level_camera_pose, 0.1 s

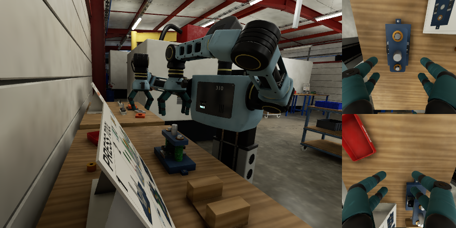R -145 143 867, 0 100 0, 93 0 37, 49, tips 19 -32 131, 19 32 131, -19 32 131, -19 -32 131. L 18 127 700, 0 100 0, -93 0 -37, 83, tips 19 49 131, 19 -49 131, -19 -49 131, -19 49 131. Base. Camera 1220, 1 19 98, 100 -5 0
R464536467500600500593500537049t500500500i500500500m500500500r500500500 L504532425500600500407500463083t500500500i500500500m500500500r500500500 B500500500

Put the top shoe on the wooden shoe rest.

Ri500500499m500500499r500500499 Lt500499500
